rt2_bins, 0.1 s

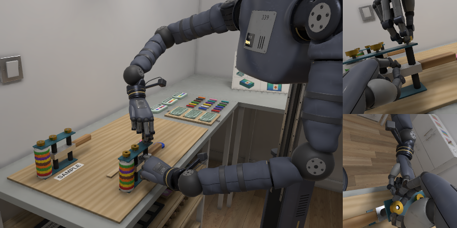R 423 -128 994, 0 0 -100, -7 100 0, 18, tips 15 30 124, 24 63 125, 6 64 125, -10 42 57, -22 41 51. L 416 -59 893, 3 -69 -73, -64 54 -54, 0, tips 33 -78 94, 29 -110 121, 6 -40 64, -10 -37 59, -22 -38 54. Camera 623 767 1423, -29 -89 -35, -95 29 4

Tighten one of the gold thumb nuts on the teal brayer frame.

0 128 128 128 129 128 99 245 128 127 128 128 128 128 128 128 128 128 128 128 128 128 128 128 128 128 128 128 128 255 128 128 128 128 128 128 128 128 128 128 128 128 128 128 128
